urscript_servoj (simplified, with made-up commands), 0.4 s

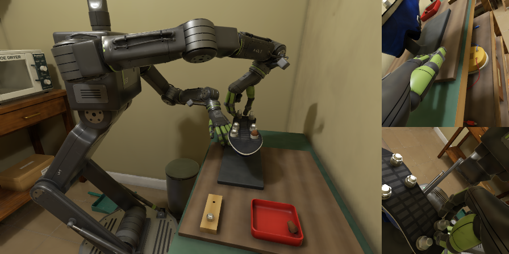R joints 99 0 -114 41 131 -115 -152, 497 -70 169, 0 0 -100, -98 -21 0, 25, tips 15 27 124, 24 66 126, 6 67 126, -10 40 66, -22 39 59. L joints 30 30 -44 104 63 -62 -29, 431 38 -4, 5 -15 -99, -30 94 -16, 28, tips 56 -104 74, 26 -140 101, 4 -153 102, -18 -145 97, -40 -123 85. Torso joints 399. Base. Camera 364 -771 400, -5 92 -38, 100 5 -2
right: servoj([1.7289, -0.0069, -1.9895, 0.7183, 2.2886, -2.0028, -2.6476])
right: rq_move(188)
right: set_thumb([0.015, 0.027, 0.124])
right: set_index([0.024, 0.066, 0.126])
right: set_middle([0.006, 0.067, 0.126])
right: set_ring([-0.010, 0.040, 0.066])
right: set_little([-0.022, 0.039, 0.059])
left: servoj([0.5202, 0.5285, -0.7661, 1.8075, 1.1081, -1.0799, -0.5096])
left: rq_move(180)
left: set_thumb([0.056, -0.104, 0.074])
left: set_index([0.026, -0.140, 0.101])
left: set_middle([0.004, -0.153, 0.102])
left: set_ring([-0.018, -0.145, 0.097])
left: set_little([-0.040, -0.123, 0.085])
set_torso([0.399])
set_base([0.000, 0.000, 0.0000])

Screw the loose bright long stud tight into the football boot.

right: servoj([1.7238, -0.0130, -1.9882, 0.7018, 2.2880, -2.0065, -2.6457])
right: rq_move(221)
right: set_thumb([0.015, 0.032, 0.124])
right: set_index([0.024, 0.058, 0.126])
right: set_middle([0.006, 0.060, 0.126])
right: set_little([-0.021, 0.039, 0.059])
left: servoj([0.5413, 0.5147, -0.7956, 1.7818, 1.0756, -1.1325, -0.4784])
left: rq_move(219)
left: set_thumb([0.056, -0.103, 0.074])
left: set_index([0.027, -0.143, 0.097])
left: set_middle([0.005, -0.128, 0.123])
set_base([0.000, 0.000, 0.0001])
